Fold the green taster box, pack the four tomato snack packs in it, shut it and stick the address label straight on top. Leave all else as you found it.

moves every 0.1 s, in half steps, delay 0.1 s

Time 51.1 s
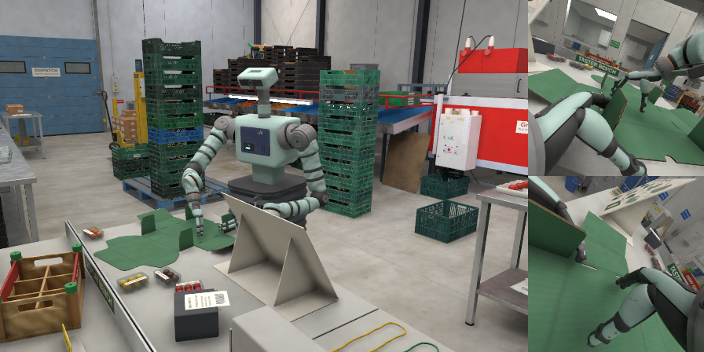C513 R430654656500600500527500404081t513490603i517588605m503590605e409614750 L458654671415537536542507591081t513517600i517404600m503404602e564638720

hold
hold
hold
hold
R502518502 L498502500
R504534502 L496508496
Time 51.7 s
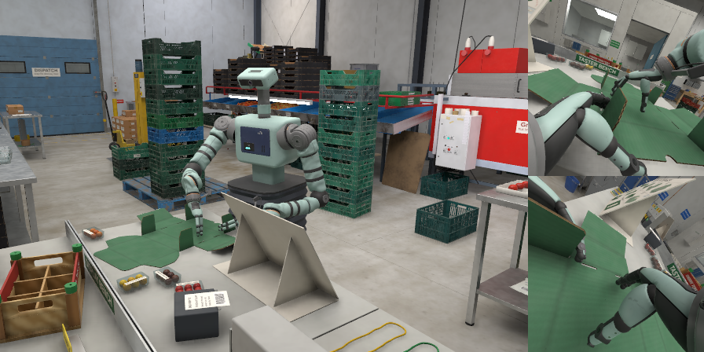C513 R430656656500600500527500404081t513490603i517588605m503590605e409614750 L457654671415537537542507591081t513517600i517404600m503404602e563638720

R502522502 L494512496
L492508494
Rm501500502 L487486485500502506500
L481464481497504514500
L477456479497508520500
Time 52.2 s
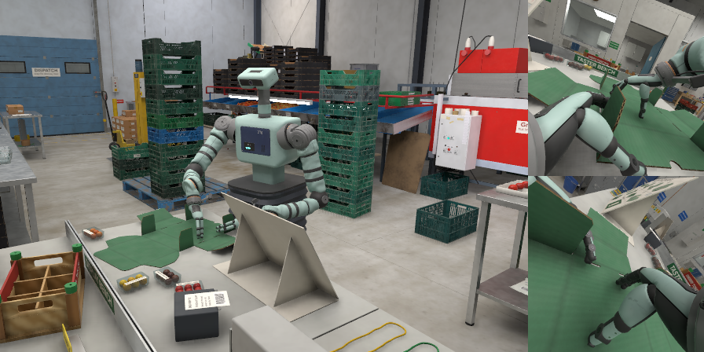C513 R430657656501600498526498404081t513490603i517588605m503589604e410615751 L454652668414533538543510590081t513517600i517405600m503404602e563638713

L475454479497512522500e497490436
L473456475497514522500e478496451
Rm502500502 L469460470499516522500
L464466466501516518500
Rt501499499 L460472462503516514500
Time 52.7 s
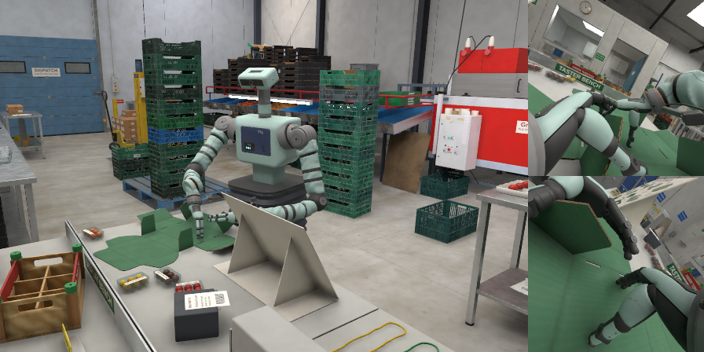C513 R430657656500600497526497404081t512490603i517588605m502591605e410615751 L447641662414517549551521583081t515518600i517405600m503404602e556637701

L458484458505516510500t497499500
Rt501498499m503498502 L458498456510516507500
Rt501499500 L458510456512514501500t495499500
Ri500499501m502497501 L462518460510512497500t493499500
R502514500t500505502i500495502m501495501 L477514477506508498500t491499500
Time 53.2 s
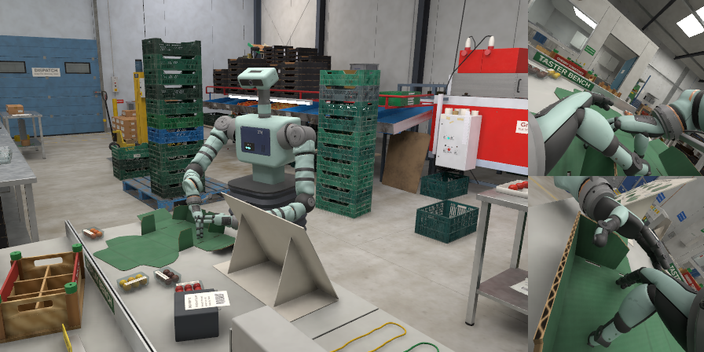C513 R430657656501600497526497404081t513489603i517588605m503591605e410615751 L436640651421509561562516577081t518517600i517405600m503404602e541634688

Rt500511502i500492502m501493500 Lt490499500
Rt500510503i500495502m501495501 L500504500t490499500
Rt500509502i500498500m501496501 Lt490499499
Rt500507502i500501500 Lt491500499
R500508502508502500500t500506502m501497502
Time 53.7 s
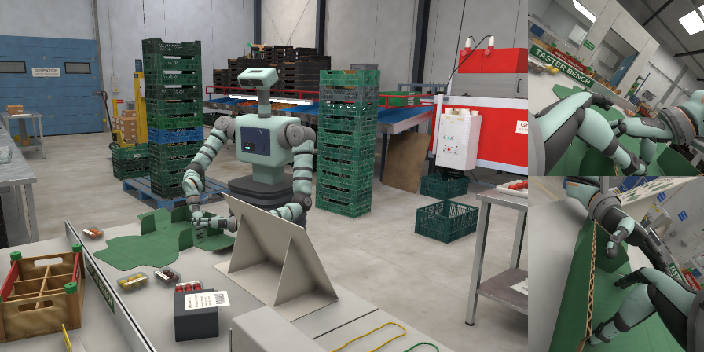C513 R430657656501600498526498404081t513491603i517583606m502591604e410615751 L435640650422509562562514577081t514515600i517405600m503404602e540634686

R498496502518512501500t500503501i501504499m501498501 Lt491502498
R496482502526522499500t500497499i501505498m501500500
R494470500530526498500t500493498i500506498
R494464502528526497500i500505498m500501500
R498464506526526497500 Lt492502498
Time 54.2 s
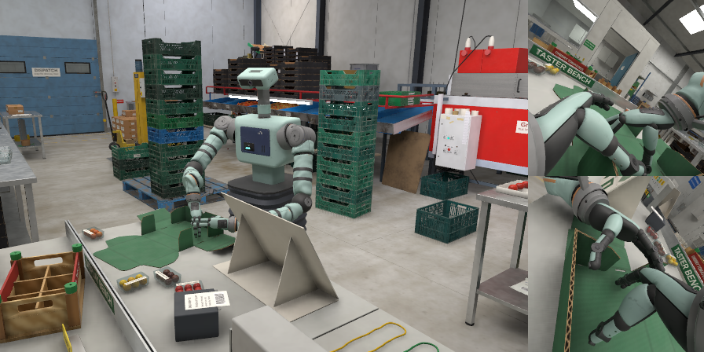C513 R429652657503598519508519402081t512489603i518589604m504591604e411609743 L435640649422509562563514577081t513516600i517405600m503404602e540634686

R502466508526526497500m500501500
R505470512528526497500
R509476516526526497500 Lt492503498
R513480519526526497500 Lt493503499
R515482521526526497500
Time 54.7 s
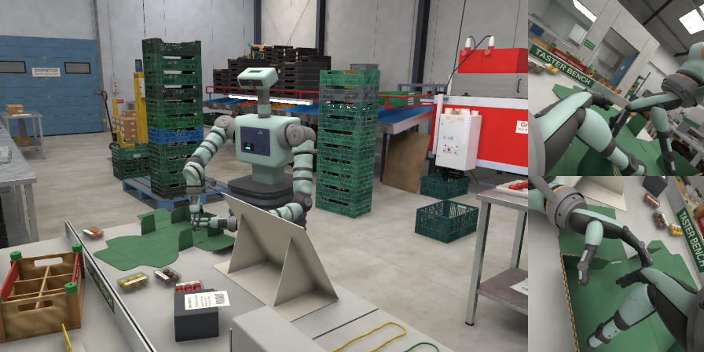C513 R431645661514590541484543411081t512488603i518588604m504592604e414603736 L435640650422509562563514577081t513517600i517405600m503404602e540633686

R517484523526524499500
R515494525524524499500 Lt493502498
R515518523522522497500
R509534516518516497500 Lt493502497
R502528506508508500500
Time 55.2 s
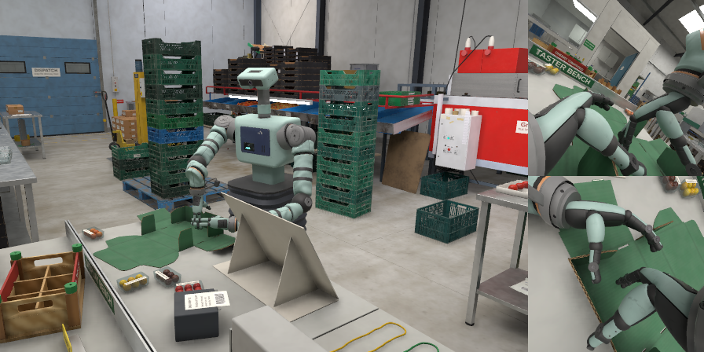C513 R435647667525579556468561428081t512488603i518588604m504592604e418601733 L435640650422509562563514577081t513517600i517405600m503404602e540634686

R496518498
R492514494500500500500 Lt492502498
R494514496 Lt489502498
R496512500t500501500m499505499 Lt489502497
Ri500506497m499508498 Lt490502497
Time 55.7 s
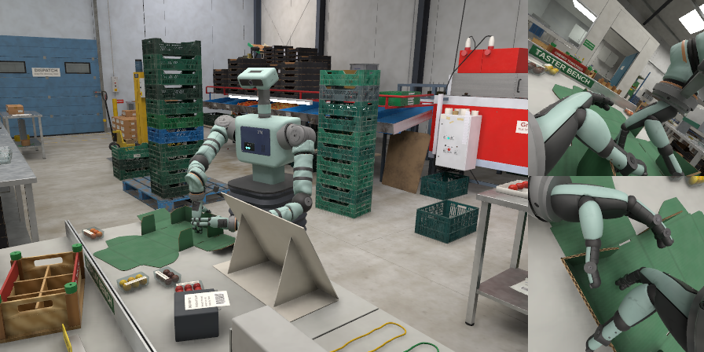C513 R434650666525580555467561428081t513485601i518586605m504586605e420600732 L436640650422509562563514577081t513516600i517405600m503404602e540633686

Rt500504501i500507497m499509499 Lt492503497
Ri500509496m499510499 Lt495504497
Ri500510495m499511498 Lt496505497
Ri500511494m499513498 L502498500t498504499i500503502m500504502
Ri500512493m499514497 L505466490500500502500t498497503i500508504m500509503
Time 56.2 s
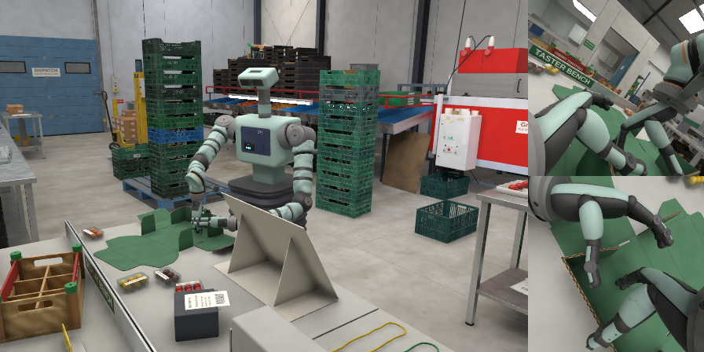C513 R434650666525580555467560427081t513487602i518586605m504586605e420601732 L436639650422510562563514576081t514517598i517405601m503405602e540633685

Ri500513492m499515497 L501438478504498498500t499493505i500511505m500512503
Ri501514492m499515497 L486448465513496489500t500491505i500511503m500511502
Ri501513493m499516497 L470472458521496479500i500509502m500509501
Rm499517496 L464486456523494475500t500491502i500506500m500506500
Ri501510496 L464492456521494475500t500490501i500505500m500505500
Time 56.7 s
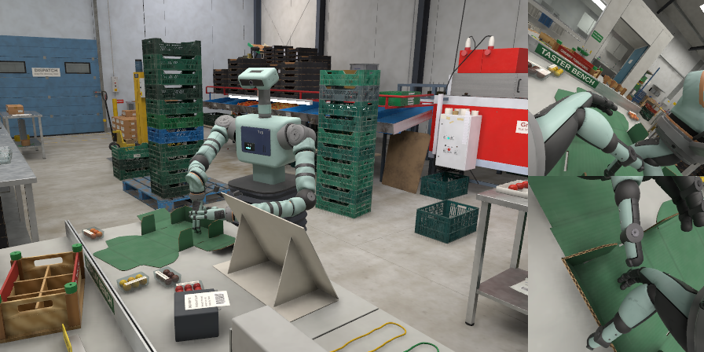C513 R434650666525580555466560427081t513487602i518593600m503587604e420601732 L431629640422512561561495579076t512508604i517419605m503420605e542623670

Ri500508498 L464494458521494475500i500504500m500505500
Rt499500500i500505500m500508499 L464496456521492475500t500495500i501504500
Ri500503500m500505500 L466496456521492475500t500495500e466438450
Rt500499500i500500501m500504500 L466498456523494475500t500494500i500504500m500502500e458440458
Rt500502501i500503499m500498501 L464504458523494475500t500499500i500501500m500501500
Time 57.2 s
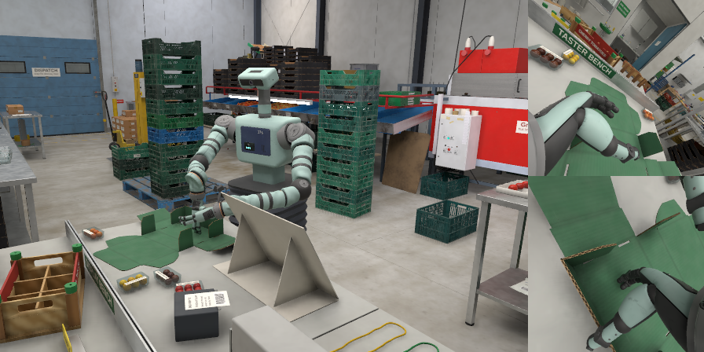C513 R434650665525580554466560427081t513486602i518591602m503588605e420600732 L422628628421516560552464578061t513498605i518425605m503424605e532608656

Rt500507502i500502499m500497500 L464512464525494477500t500499500
L464526468527492479500i500499500
Rt500507502m500499500 L469542476525492483500m500499500
Rt500505502i500504499 L482562495515496489500
Ri500504499 L494568508506498494500
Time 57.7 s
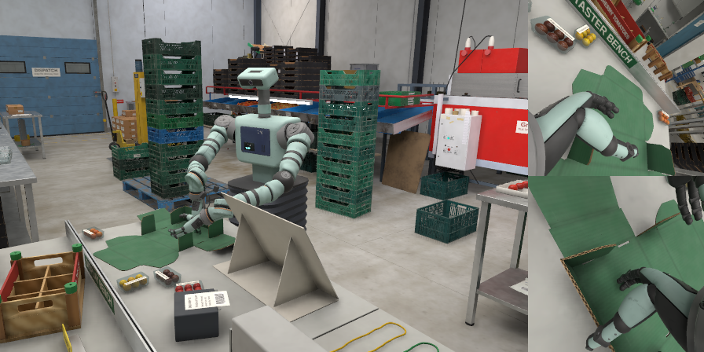C513 R434650665525580554467560427081t513486602i518591602m503585605e420601732 L414639621421515559540440569059t513497605i518425605m503424605e514602657

Rt500503501m500501500 L501544510
L509510512500498500500
Ri500505498 L517478519496498506500
L523462525491500512500
L528460531487502513500
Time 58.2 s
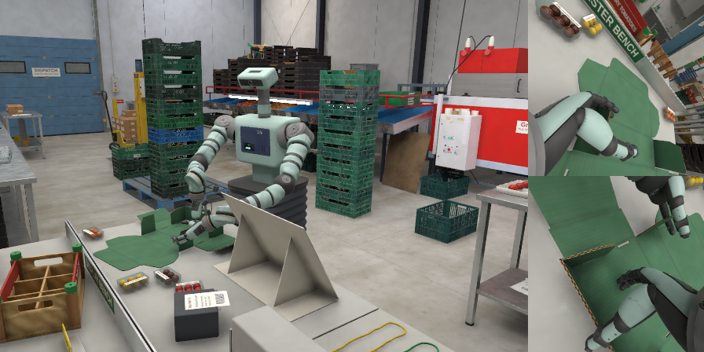C513 R434650665525580554467560427081t514485602i518590602m503586605e420601732 L417640625420514558542443571060t513497605i518425605m504422605e522607658

Rt499503501 L532466536485502515500m500502500
L536474540487502517500m499504501
L538480542487502517500m499506501
L540490544487502515500m498506501
L540498544487502513500m498507500
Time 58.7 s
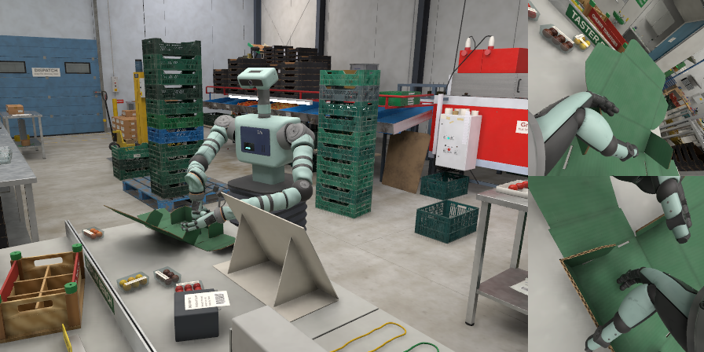C513 R434650665525580554467560427081t513485601i518590602m503586605e420601732 L427634635419510558550461577061t513497605i518425605m505422605e540613660

L538506542487504513500
L538512542487504513500m497505500
L536520540487504513500
L530524534485504513500
L517522521483500513500m497501500
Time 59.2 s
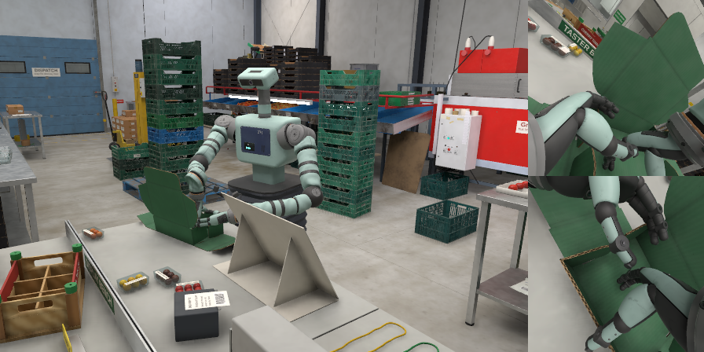C513 R434650665525580554467560427081t513485601i518591602m503586605e420601732 L437637646420509559557480580058t513497605i518425605m504427605e550624672

L503518510481498513500m497500500
L500516506479498513500m497499500
L500518504479498513500
L500520504479496515500m497498500
R498498506 L500518504483496513500
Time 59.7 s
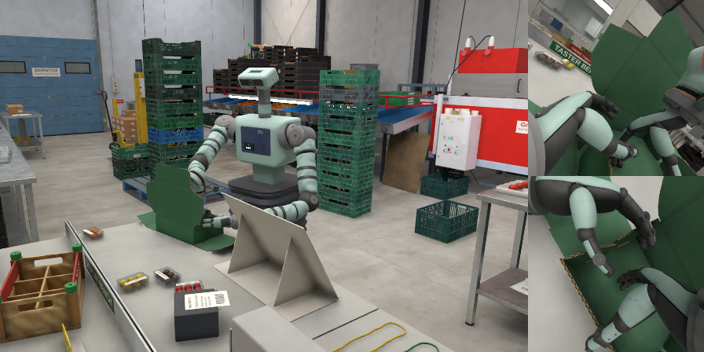C513 R434650665525580554467560427081t513485602i518591602m503586605e420600732 L438641648417511555556506583058t513497605i518425605m503427605e545633686

R497456510 L500514502m497498500
R498424508 L500510500500500500500m497498500
R498446506t499500500i500497503m500506499
Rt500499500 Lt496500500
hold
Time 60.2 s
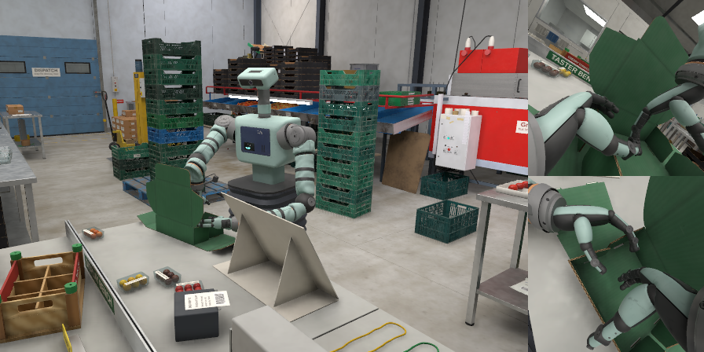C513 R434639667525579556467561428081t512487602i518594602m503590605e417598732 L438641648417511554555511582059t516496605i518425605m503424605e544634688

R500498500 Lt495501500
Lt494501499
hold
R500500500 Lt494501499
Lt494501499
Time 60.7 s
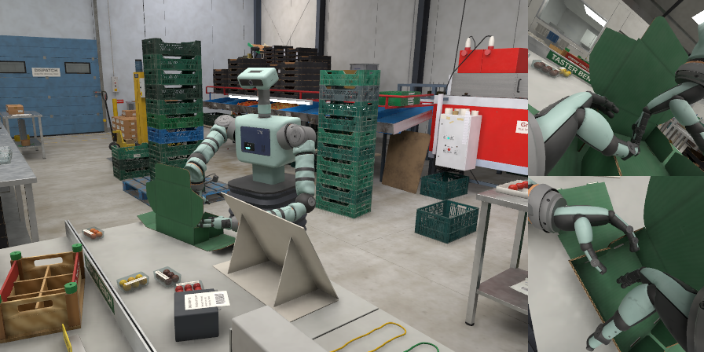C513 R434640667525579556467562429081t513487602i518591603m503592604e417598731 L438641648417511554555511583059t515496604i518425605m503424605e544634688

Lt493501499
hold
Lm497499499
Rt500502501i500498501m500499501 Lt493502500
R481474513494504498500t500509502i500492502m500493501e465498518
R458444530484508495500t500514502i500487502m500488501e418488540 Lt493502500
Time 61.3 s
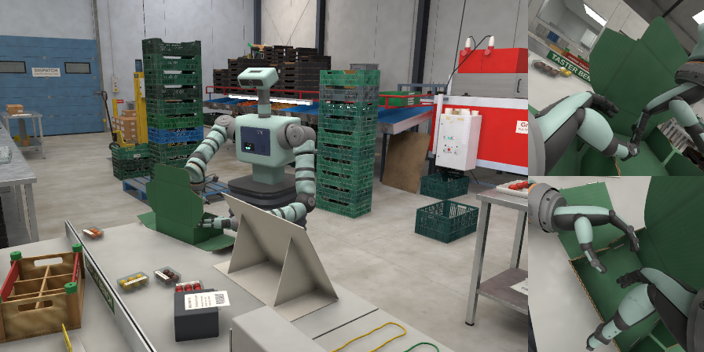C513 R432637668527580554466560428081t513489603i518589604m503590605e414598733 L438641648417511554555511583060t513497605i518425605m503424605e544634688

R438440545476512495500m500488500e400492567
R423450556472514493500t500511500i500489500m500488500e409510588 Lm497500500
R417460560470516490500t500505500i500496500m500495500e427526598 Lt497501499i500501500m499501500
R415466560468518490500t500505500i500496500m500495500e445530601 Lt500495500i500504500m500503500
R417476560468518490500t500506500i500497500e461534606 Lt500490500i500507500m500504500
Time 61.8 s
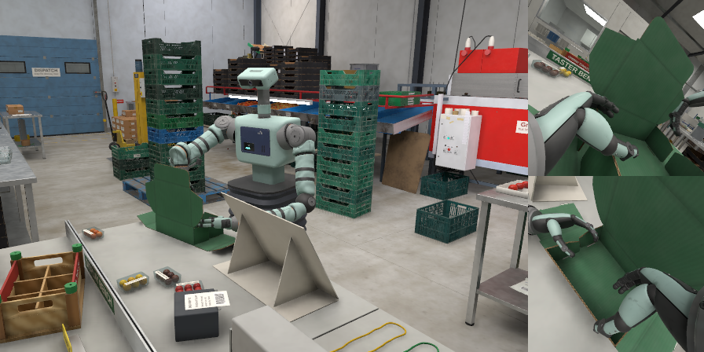C513 R412625681538589526459542419059t513504604i518575606m503576605e391602757 L438641648417511554555511583058t514496605i518426605m504425605e544634688

R421488564468516490500t500501500i500501500m500499500e476540609 Lt499489500
R422502568468516492500t500505500i500498500m500498500e492548612 Lt498494499i500502500
R422512572468516492500t500499500i500499500e508550613 Lt498500499i500498500m498500500
R422518572468516492500i500499500e522550609 Lt497504500i500497500m498499501
R424520572468518492500e533546600 Lt497505500i500496500
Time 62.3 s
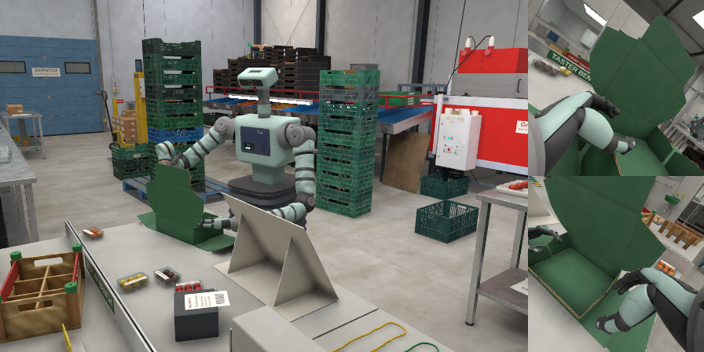C513 R390626698548588492449520416053t513507604i518573606m503573605e390615788 L438641648417511554555511583048t516489604i518429605m505427605e544634688

R426522572470518492500e541542590 Lt497505500
R428526570470516492500e546538576 Lt497504500m498499500
R435540563472514493500e553538559 Li500499500
R443560553476514495500 Lt497503500i500499500
R462580536484510497500
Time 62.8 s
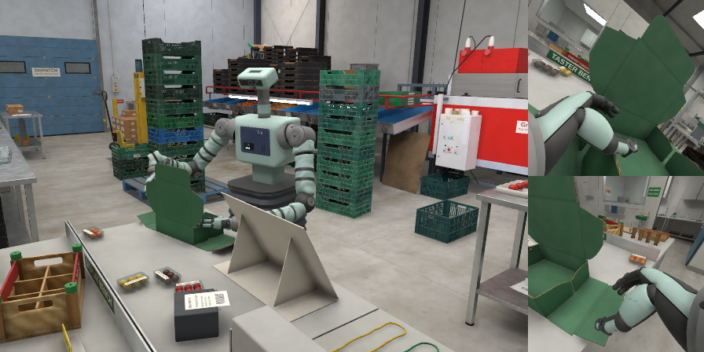C513 R370637715551577461437502422054t513506604i518573606m503573605e403625807 L437641648417511555556511582055t516494605i518427605m505425605e544634688

R483596517 Li500499500
R498572504
R502528500500500500500
hold
hold
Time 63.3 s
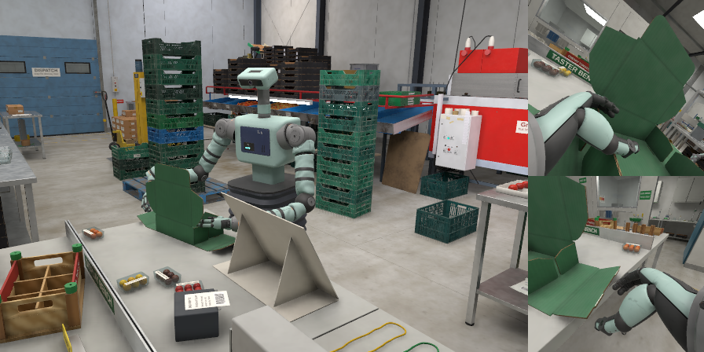C513 R368651717551575458436500423054t513506604i518573606m503573605e409629807 L437641648417511554555511583056t516494605i518426605m505425605e544634688

hold
hold
R502496498
R502496496
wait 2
R508508494
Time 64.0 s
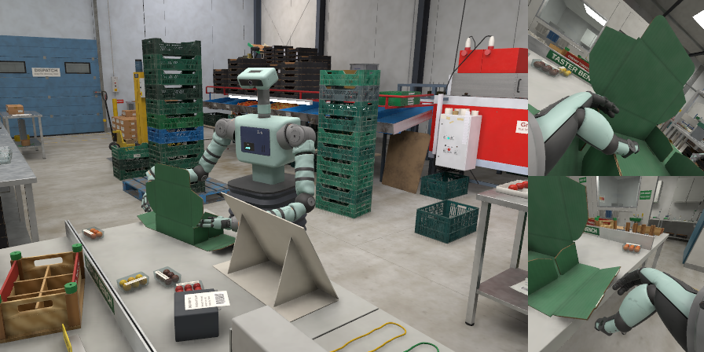C513 R368651717551575458436500423054t513506604i518573606m503573605e409629807 L437641648417511554556511583056t516494605i518426605m505425605e544634688

R517514489
R527498477498496502500e515512487
R534480470496490506500
R521474479489482511500
R508478490485474515500
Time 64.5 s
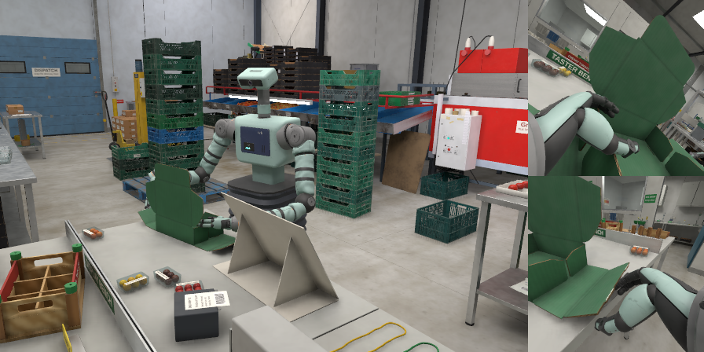C513 R374650712550576459442494418054t513506604i518573606m503573605e411631804 L437641648417511554555511583056t516494605i518426605m505425605e544634688

R504476492485470515500
R505472488483470515500
R507470486483472517500
R509468486485472517500
R511468485485470515500
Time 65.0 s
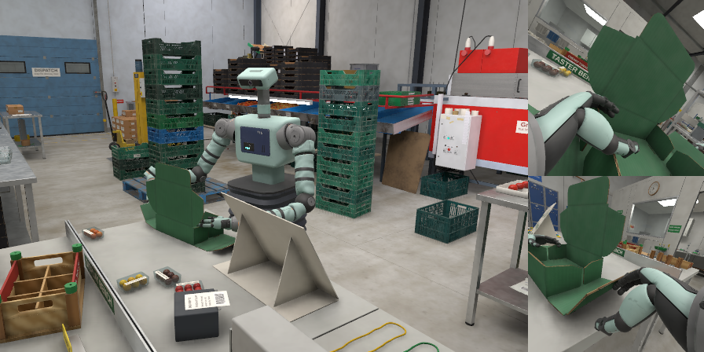C513 R375643709549578461470473409054t513506604i517573606m503573605e407629801 L437641648417511554555511583057t516494605i518426605m505425605e544634688

R511470481483470515500
R513474479483470517500
R515478479485472517500i501500499
R515480477485472515500e492494464
R515480475483470515500
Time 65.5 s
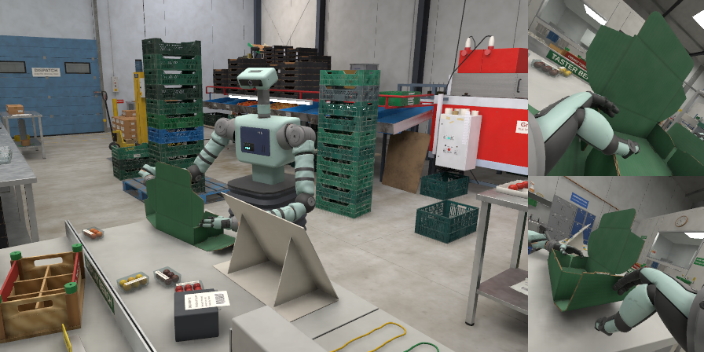C513 R378637704548579462501456410054t513506604i517571605m503573605e403627793 L437641648417511554555511583058t516495605i518426605m505424605e544634688

R515480475483470517500
R517482475485472517500i501502500
R517484475485472515500
R517486473485470515500i501503501
R520488471485470517500
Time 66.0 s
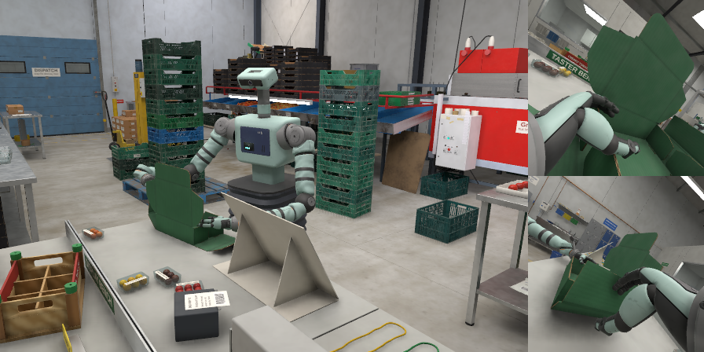C513 R383633697547580463533445423054t513506604i518572605m503573605e399623782 L437641648417511554555511583057t516495605i518426605m505424605e544634688

R522488469485472517500
R526492465485472515500i500502500
R530496461485472515500i500502500
R534502460487478513500
R538508458491484512500
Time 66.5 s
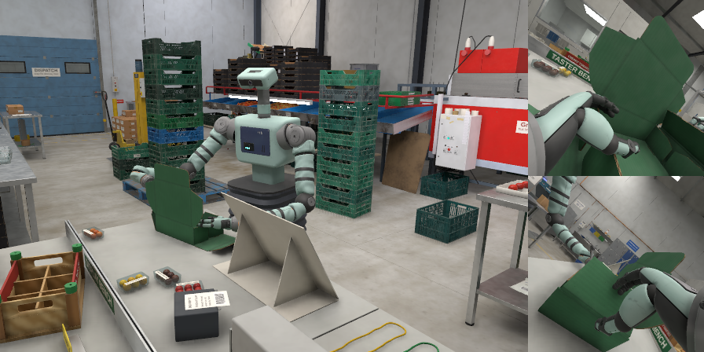C513 R390632687545581463559442443055t513506604i518575605m503573605e399618770 L437641648417511554555511583057t516495605i518426605m505424605e544634688

R544520460499490512500
R544528462509496514500i499499500
R533526472517500519500i499498500
R521524483521502525500
R512528491523500527500m500502501
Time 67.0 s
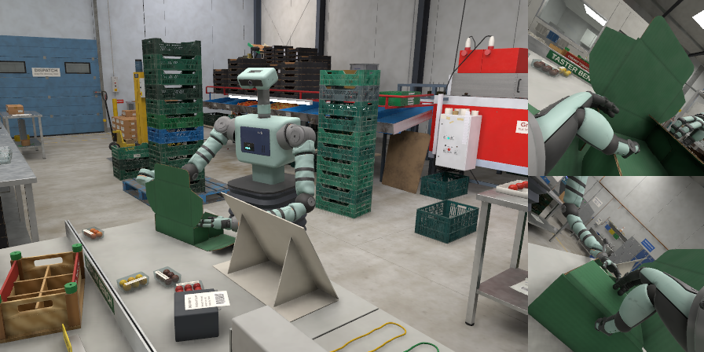C513 R399639679532591473570458442055t513506604i518574605m503572605e402618764 L437641648417511554556511582057t516495605i518426605m505425605e544634688

R508532494523500527500i500499500
R504520496515500517500
hold
hold
R500504502t500502500
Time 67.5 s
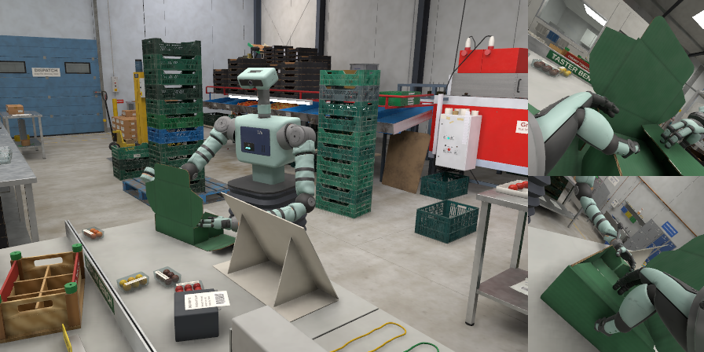C513 R400644678520597483574474438056t513505604i518573605m503574605e402617762 L438641648417511554556511582057t516495605i518426605m505425605e544634688

R498510502498502498500t500508500i500495500m500497500
R498510502e510508499
R500508502498500498500t500507500
R500510502498500498500t500507500i500495500m500496500
R498510502498500498500
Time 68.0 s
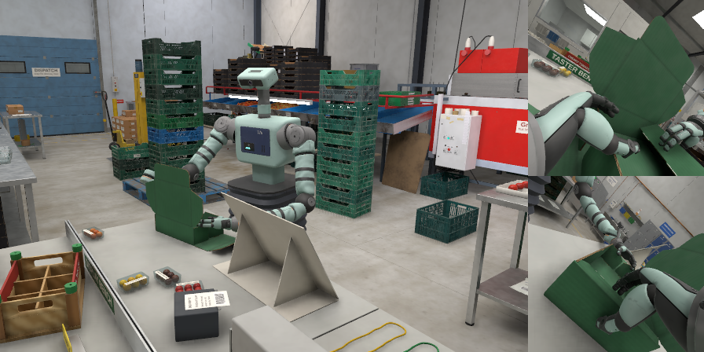C513 R399647679521596482573472438050t513509604i518571605m503572606e403618763 L438641648417511554556511582057t516495605i518426605m505425605e544634688

R498508504i500495500
R498504504500500500500
R498504502502500502500t501506500i500495500m500497500
R498504502502500502500m500497499
R498504502502500502500t501506499i500495499m500496499
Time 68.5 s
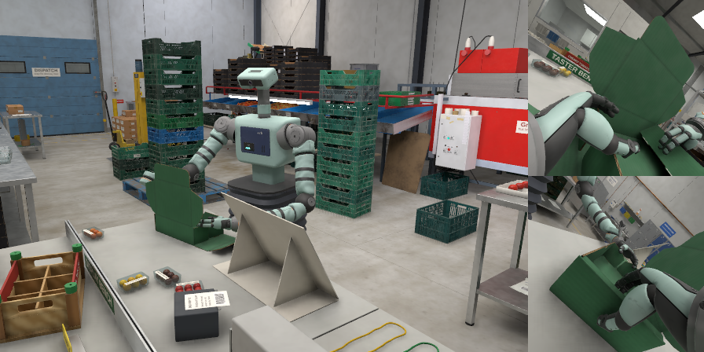C513 R398649680521596483574473438044t513512605i518568606m503569606e403619763 L438641648417511554555511583057t516495605i518426605m505425605e544634688

R498504504502500502500t501506499i500495499
Rt501506500i500495500m500497500
Rt501506500i500494500m500496500
Ri500494500
Rt501508499i500493499m500496499
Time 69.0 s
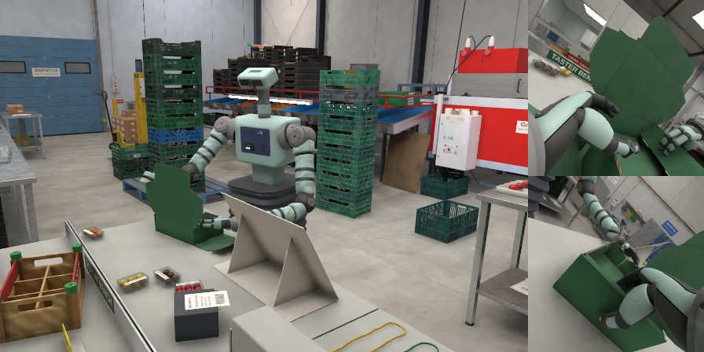C513 R398649680520597483574474438038t513515604i518566605m503566605e403619763 L438641648417511554555511583057t516495605i518426605m505425605e544634688

Rt501509499i500492499m500495500
R502498500506500506500t501511498i500492499m500495499
R502498500511500515500t501512498i499492499
R502498500515500517500t501513497i499492498m500496499
R502498498517500519500t501513497i499491498m500495499
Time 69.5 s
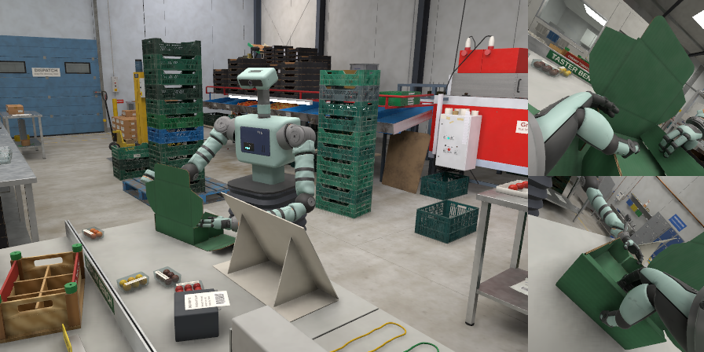C513 R397650680511599491576486436029t513520604i517561605m503562604e402617762 L437641648417511554555511583057t516495605i518426605m505425605e544634688

R502496498515500519500t502514497i500491498
R502496500515500517500t502514497i500491499m500496500
R502498500515500517500t502514497i500492499m500496500
R502498500515500519500t502515496i500491498m500496499
R502498498517500519500t502516495i500490497m500495499
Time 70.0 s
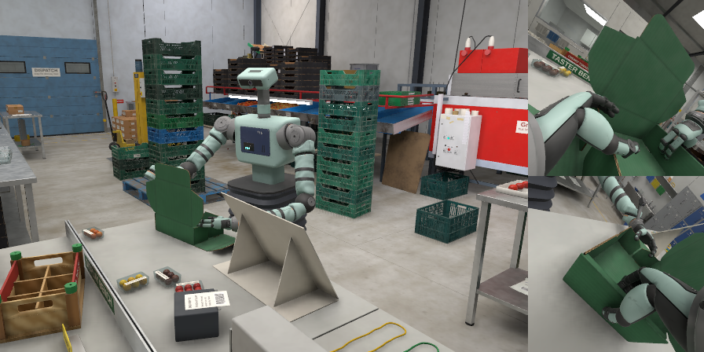C513 R397650681493600505576509436019t513525604i517556605m503557604e400614760 L437641648417511554555511583057t516495605i518426605m505425605e544634688

R502498500517500519500t502518494i500488496m500494498
R500498502511500513500t502519494i500487497
R498498502506500506500t502521493i499487497
R496500504504500504500t502522492m501493499
R496500504504500504500t502523491i499486495
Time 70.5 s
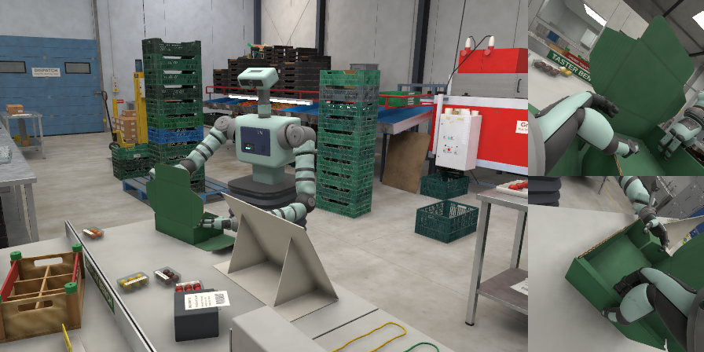C513 R397650681483598514575522438019t513524604i517555605m503557604e400612757 L438641648417511554555511583057t516495605i518426605m505425605e544634688

R496500504506502506500
R496500506t502524490i500484494m500491497
R496500506504500504500t502526489
hold
Rt503527488i500483494m500491497
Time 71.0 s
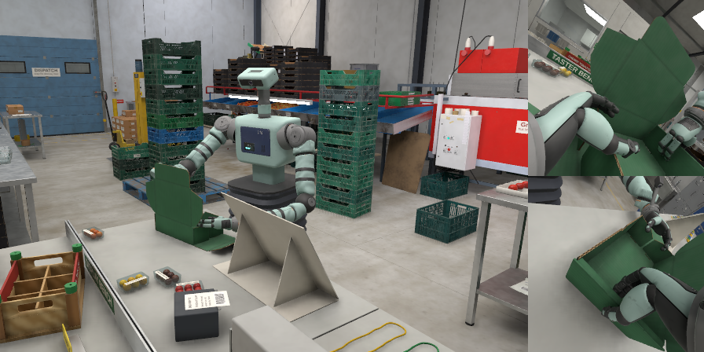C513 R397650681481597516574525438019t513525604i517555604m504557604e400612757 L438641648417511554555511583057t517495605i518426605m505425605e544634688

Rt503528487
hold
Rt503528486i499483493m500492497
Rt503530485i498482493m500491497
hold
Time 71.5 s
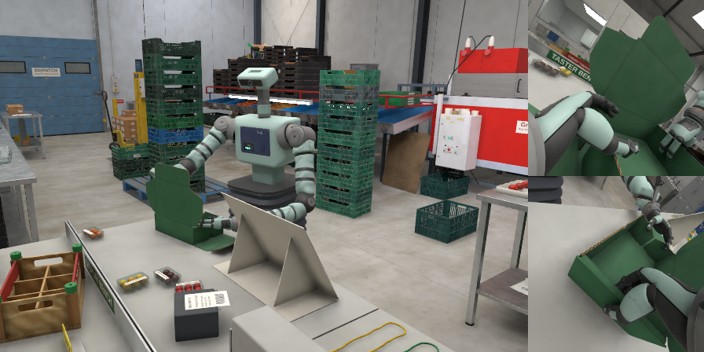C513 R395650682480597516574526438005t514531602i518549603m503550602e400612757 L437641648417511554556511582057t516495605i518426605m505425605e544634688

Rt503527486i499484493m500493498
Rt504528485i500482492m501492498
Rt504529484
Rt503531482i495482491m501492497
Rt503532481i497481491m500492496
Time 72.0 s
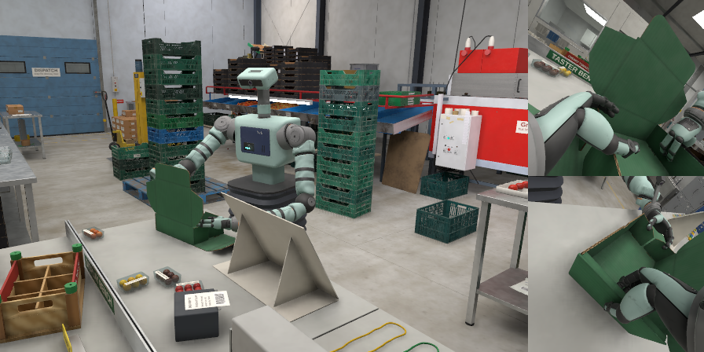C513 R396650682480597516574526438004t514532603i518548603m504549603e400612757 L438641648417511554555511583057t516495605i518426605m505425605e544634688

Rm500491496
R500500498494500492500t503527486i500484493m500493497
R498502500485500483500t502522490i500488495m500495498
R498504502481500479500t502518493i500491497m500497499
R500504504481500477500t501515494i500493497m500498499
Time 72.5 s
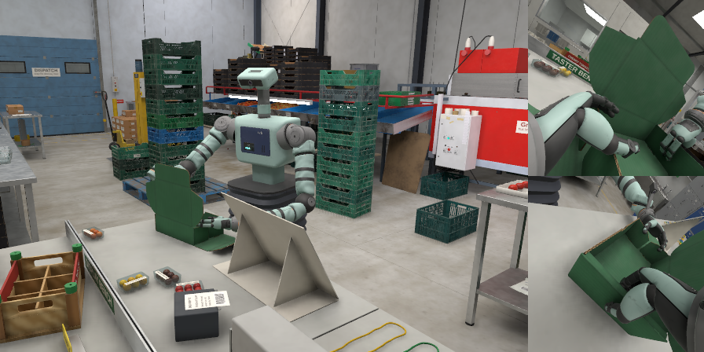C513 R396651682491599508576512436004t513532603i517548604m504549603e400614760 L438641648417511554556511582057t516495605i518426605m505425605e544634688

R500508504481500477500t501513496i500494498
R500512502479500477500t501510496i500494498m500498499
R500514502479500477500t501509497i500494498
R500514502481500477500i500495499m500499500
R500520502487500483500t501508498i500496499
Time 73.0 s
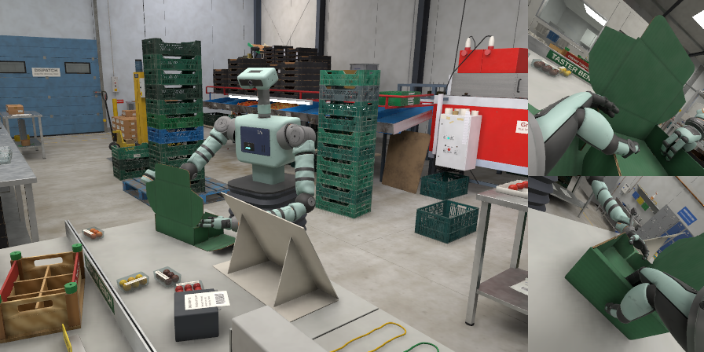C513 R395652682513598489575483437005t512532603i518549604m504550603e401618764 L438641648417511555556511582057t516495605i518426605m505425605e544634688

R502528500
R504526498
R504520498
R504516500
R504520500t501508497
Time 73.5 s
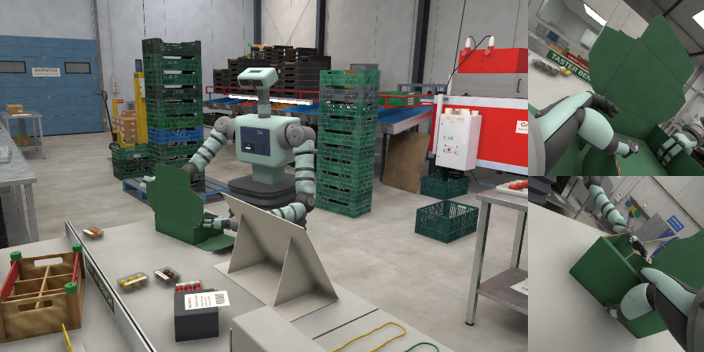C513 R395656682516598486575479437006t512531603i518549605m504550604e403618764 L438641648417511555556511582057t516494605i518426605m505424605e544634688

R504524500m500499500
R504530500
R504530500
hold
hold
R502520500
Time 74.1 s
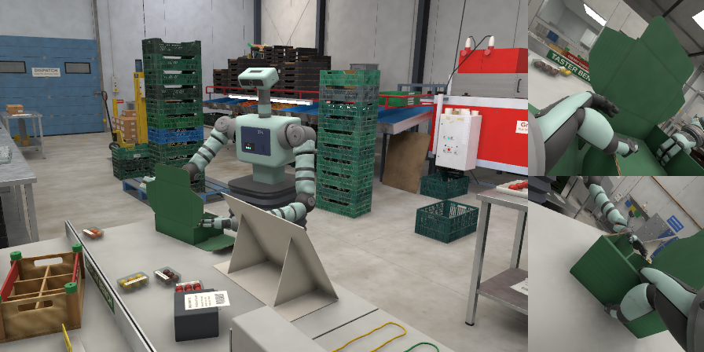C513 R395657682516598486575479437006t512531603i518549604m504550604e403618763 L438641648417511555556511582056t516494605i518426605m505424605e544634688

R504512500 L502502496
R504504500e508506500 L515480489496500492500
R504496500e508504498 L531458484493500484500
R504496500 L541460484489502479500t499503500i500499500
R502496502 L547476486483504475500e568438431
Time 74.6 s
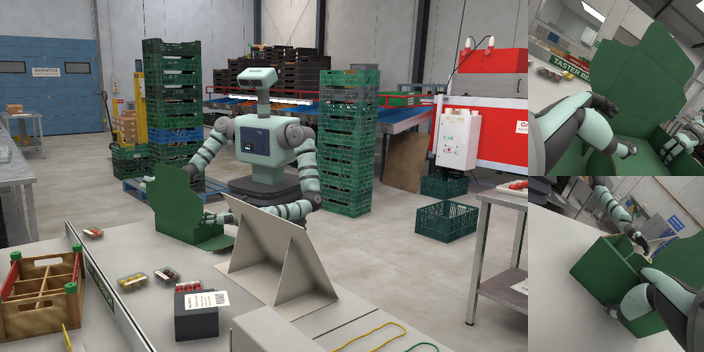C513 R395656681516598487575479437006t512531603i518549605m504550604e404619763 L443636645419523554557509582057t513495605i518426605m503425605e555628678

R495496516 L547486488481504471500e561430435
R487498527 L545490488483504471500
R480498531 L543490488483504471500
R480498531 L543490488482504469500
R482498531 L543492488482504469500
